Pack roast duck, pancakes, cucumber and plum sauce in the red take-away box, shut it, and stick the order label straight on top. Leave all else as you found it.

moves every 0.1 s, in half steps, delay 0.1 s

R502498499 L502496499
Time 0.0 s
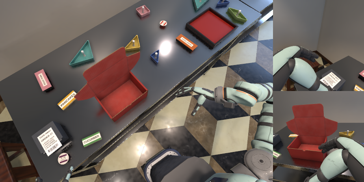C566 R548640299438566457447506585081t513490603i518589604m503590605e653646307 L434626239469556577594505534081t513510603i518411604m503411605e454626145

L502498499
L506502500501502496500
L511508505505504491500
L516514510507508483500
L523522514509510475500
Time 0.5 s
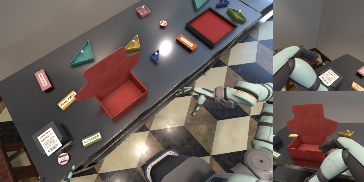C566 R548640299438566457447506585081t513490603i518589604m503590605e653646307 L436628240474556578595499532081t513510603i518411604m503411605e454626145

L533528517512512470500
L542530522514512462500
L551532524517514453500
L562532525520514441500
L572530526523512432500
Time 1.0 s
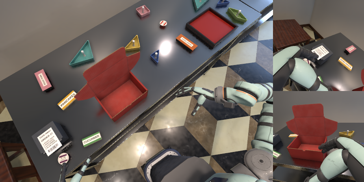C566 R548640299438566457447506585081t513490603i518589604m503590605e653646307 L448636247503549587590461519081t513510603i518411604m503410605e453628145

L581524524523510423500
L590514520523506413500
L593502517522504402500e494520498
L593486515519500391500e497514497
L586472511513494381500e494518498
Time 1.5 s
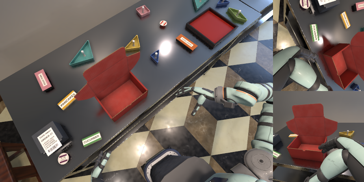C566 R548640299438566457447506585081t513490603i518589604m503590605e653646307 L472640254533512594533406500081t513510603i518411604m503410605e451632145

L577458506509490374500e494522500
L561446506502488368500e494522500
L542440505496486362500e494524500
L522438504488484358500e494526500
L500442506481484354500e493526502
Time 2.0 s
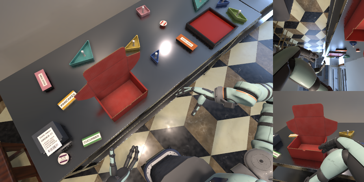C566 R548640299438566457447506585081t513490603i518589604m503590605e653647307 L487626257509479597422438494081t513510603i518411604m503410605e450637144

L481452507475484354500e493526502
L466468510471484355500e493528502
L457484513468484357500
L453504514465484362500
L451522514463484368500
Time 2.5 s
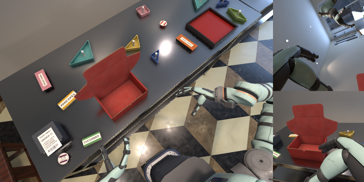C566 R548640299438566457447506585081t513490603i518589604m503590605e653646307 L479619260485516597424561478081t513510603i518411604m503410605e448643145

L456538511461484374500e495524505
L465552507460484379500e494528507
L474562503457484389500e495524505
L484566500459484400500e497518505
L495564495460486411500e495514503
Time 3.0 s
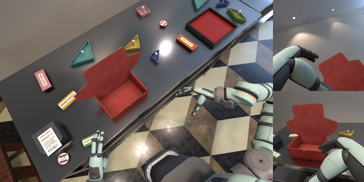C566 R548640299438566457447506585081t513490603i518589604m503590605e653647307 L469634263516556582522578442081t513510603i518411604m503410605e447649146

L503562490461486421500e497508503
L507558488462486432500e498502506
L512552487466488441500e497508503
L516542486471492453500e498506506
R501496498 L516532488477494463500e499502504
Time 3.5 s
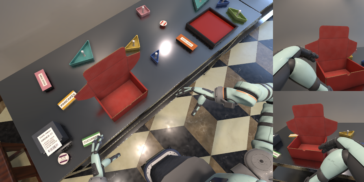C566 R548640299438566457447506585081t513490603i518589604m503590605e653646307 L472651260547559565568523430081t513510603i518411604m503410605e447653147

L512524487481494472500e499500502
L509514488486496482500e500498500
L506506493492498492500e499498504
Le499498504
L502498499500500500500
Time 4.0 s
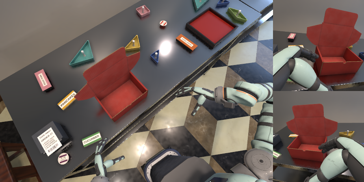C566 R548640299438566457447506585081t513490603i518589604m503590605e653646307 L474656258556558559573500431081t513510603i518411604m503410605e446653147

hold
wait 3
L501496496
L503494497
L503494497
hold
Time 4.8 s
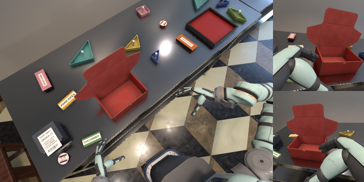C566 R548640299438566457447506585081t513490603i518589604m503590605e653646307 L474656257556558559573500431081t513510603i518411604m503410605e446653147

hold
hold
R501496496496500501500
R501494490486502505500
R500492484475502508500e507506498
R500488475461504512500e512502493
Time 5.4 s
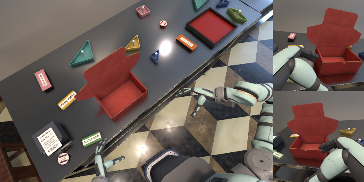C566 R548639298436561453448511584081t513490603i518589604m503590605e653647307 L474656257556557559573500431081t513510603i518411604m503410605e447653147

R500482471446506515500e510508494
R503474468433506517500e512514493
R503466468419508517500e517510490
R506456471404510518500e518510488
R508446477392512517500e520516489
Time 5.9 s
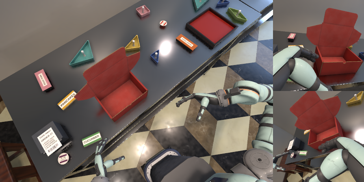C566 R547631289427513433448553568081t513490603i518589604m503590605e657649305 L474656257556557559573500431081t513510603i518411604m503410605e446653147

R511440489378512515500e523512485
R515436504366512514500e526510482
R519438522354510511500e523516483
R523444539345506508500e521514483
R524454556338504508500e526510480
